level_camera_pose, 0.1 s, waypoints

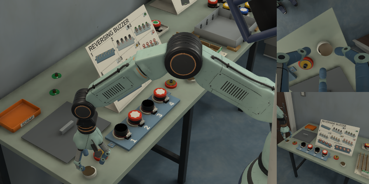R -158 1128 1037, 0 100 0, -100 0 7, 61, tips 0 -39 146, 34 19 147, -33 19 146. Base. Camera 1996, 0 62 78, 100 -1 0
R460782509500600500400500507061t500500500i500500500m500500500 B500500500

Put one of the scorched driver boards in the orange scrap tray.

R459790508500600501402500518062 B499501500
